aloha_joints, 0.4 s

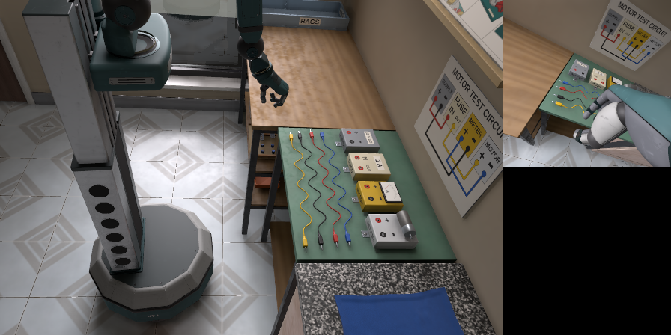R joints 1 38 135 -21 24, 466 22 1020, -11 24 -96, 92 -34 -19, 14, tips 15 26 124, 15 67 125, 6 44 74. Torso joints 860. Base. Camera 195 -947 1762, 16 67 -73, 99 -15 8
[0.015, 0.667, 2.359, -0.374, 0.417, 0.15, 0.015, 0.026, 0.124, 0.015, 0.067, 0.125, 0.006, 0.044, 0.074, 0.860, 0.000, 0.000, 0.000]

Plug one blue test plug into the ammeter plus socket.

[0.016, 0.665, 2.363, -0.378, 0.416, 0.14, 0.015, 0.026, 0.124, 0.016, 0.067, 0.125, 0.006, 0.044, 0.074, 0.860, 0.102, -0.009, -0.174]
